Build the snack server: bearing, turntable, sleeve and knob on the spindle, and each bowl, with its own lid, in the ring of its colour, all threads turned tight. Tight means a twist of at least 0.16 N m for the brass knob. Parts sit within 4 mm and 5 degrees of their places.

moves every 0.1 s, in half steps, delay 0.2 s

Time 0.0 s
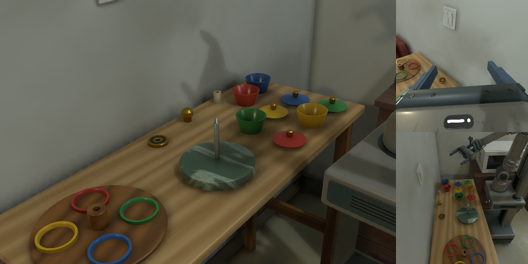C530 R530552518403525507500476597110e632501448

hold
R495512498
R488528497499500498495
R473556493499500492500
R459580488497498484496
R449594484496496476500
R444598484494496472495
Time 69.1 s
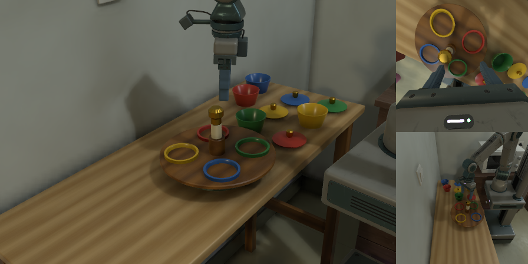C530 R515602475494600501509500600076e595503455

R544550588504498523510
R543558584502500523500
R538564579502500523505
R533568568503500521500
R529568559504498518500
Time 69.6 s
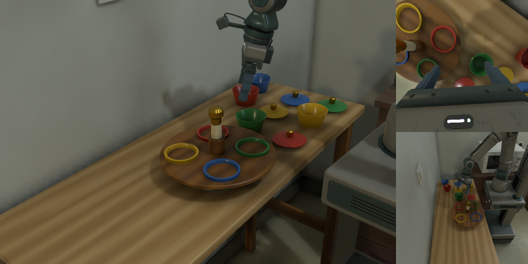C530 R527614498475597502508500600096e602501463

R523560545503498512500
R517550532502500505500
R507532516502500504500
hold
R500502500
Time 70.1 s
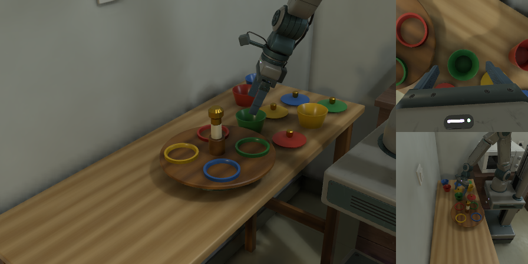C530 R534629511463593503507499600101e593504472

hold
hold
hold
R496512500
R493524499
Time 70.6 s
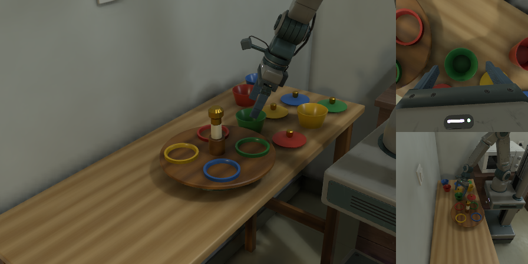C530 R534631512462592504507499600101e592505473

R491532500499498498500
R493530499
R495526498
R497520497
R497510499498500501500
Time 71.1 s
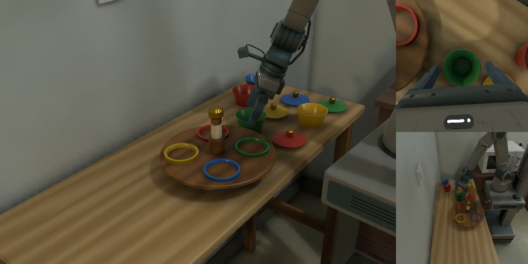C530 R532637511462593503506499600101e587507476

hold
hold
R502500499500500500477
hold
hold
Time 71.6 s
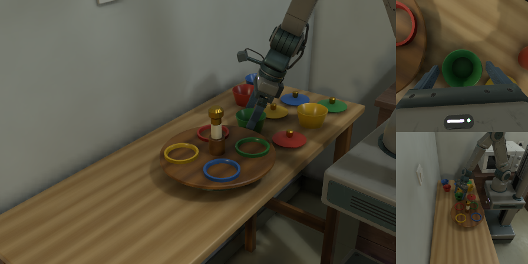C530 R532639511462592502506500600101e584508478

hold
hold
R500500500500500500495
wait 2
R500482500500500500492
R499462498
R498434486500496500500
R497420470500490500500
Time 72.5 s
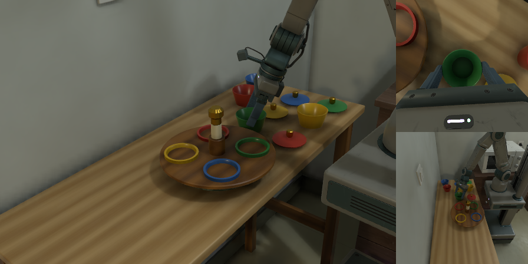C530 R532637511462592502506500600083e585508477

R496420447500482500500
R495432427500478500500
R492450411500476500500
R493466402500476500500
R493480398500476500500
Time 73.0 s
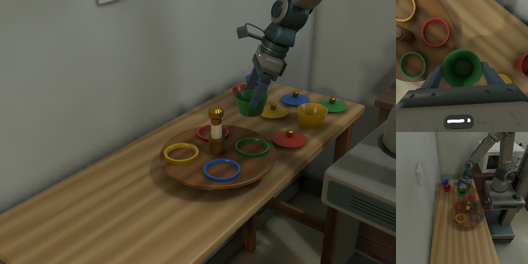C530 R531619499462592498494500600083e602501467

R494490395500476500500
R494502395500476500500
R493512402498478501500
R495516426498486501500
R497514451
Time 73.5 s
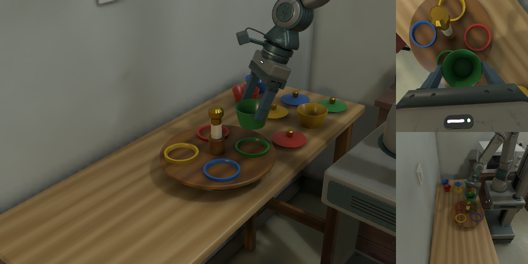C530 R529616473463592491473499596083e612500464

R500508476500498500500
hold
R500500500
hold
hold
R498514501
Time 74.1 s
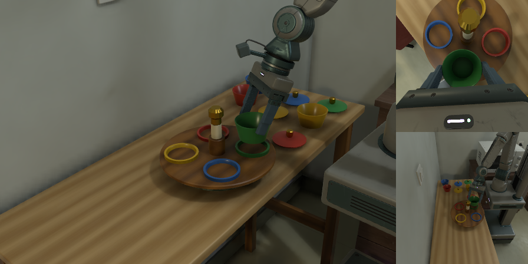C530 R529619464464592488469500595083e610500462

R499528503
R498534501
R500526500
R501522502
R501518502
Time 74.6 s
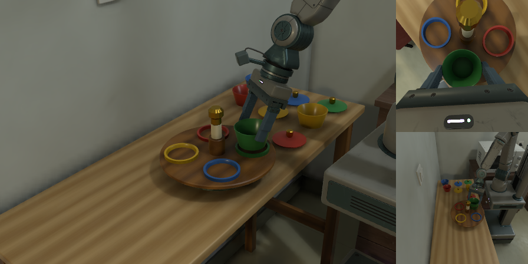C530 R528624464464592488469500595083e605501462

hold
hold
R502500499
hold
hold
hold
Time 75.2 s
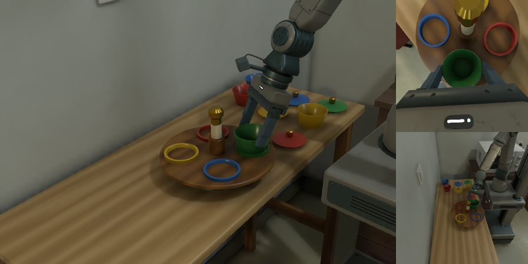C530 R528627465464592488469500595083e601501462

R500502500500500500519
hold
hold
hold
hold
